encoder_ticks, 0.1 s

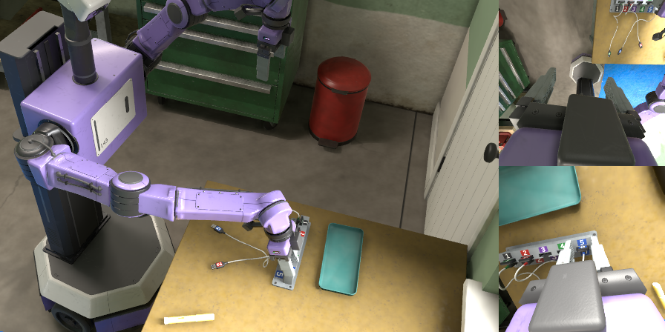R joints 99 9 72 36 -55 -82 41, 741 -138 59, 33 3 -94, 16 -99 3, 35. L joints 149 -3 18 33 62 -159 83, 521 155 424, 0 0 -100, 0 -100 0, 94. Torso joints 568. Camera 959 -1032 1407, -25 63 -73, 90 43 6
3176,2150,2867,2463,1423,1109,2519,35,3743,2010,2254,2419,2754,243,2995,94,568

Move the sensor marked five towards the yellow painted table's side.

3174,2147,2869,2456,1426,1106,2516,40,3743,2010,2254,2418,2754,242,2996,94,568
